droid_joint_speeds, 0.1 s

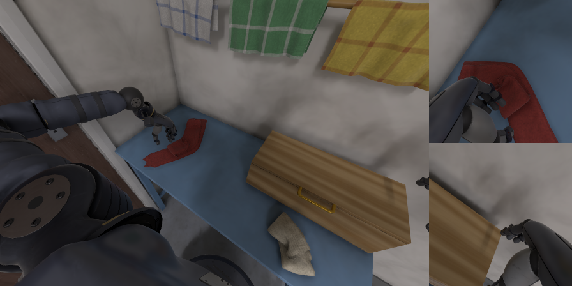R joints 69 64 -54 125 -119 88 -126, 499 -260 233, 0 0 -100, 100 0 0, 96, tips 15 -12 123, 21 106 124, 4 106 125, -13 107 122, -28 104 102. L joints 95 101 -108 110 88 -55 -11, 376 486 83, -23 9 -97, -91 33 24, 36, tips 15 -21 124, 21 -72 125, 4 -73 125, -13 -73 121, -28 -75 109. Torso joints 635. Base. Head 35 48. Camera 114 45 585, 55 38 -74, 57 -82 0

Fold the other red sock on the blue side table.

[0.00, 0.00, 0.00, -0.01, 0.00, 0.00, 0.00, 0.00, 0.000, 0.000, 0.000, 0.000, 0.000, 0.000, 0.000, 0.000, 0.000, 0.000, 0.000, 0.000, 0.000, 0.000, 0.000, -0.05, 0.50, -0.13, 0.15, 0.27, 0.44, -0.67, 0.62, 0.000, 0.000, 0.000, 0.000, 0.000, 0.000, 0.000, 0.000, 0.000, 0.000, 0.000, 0.000, 0.000, 0.000, 0.000, 0.000, 0.000, 0.000, 0.00, 0.00, 0.00]
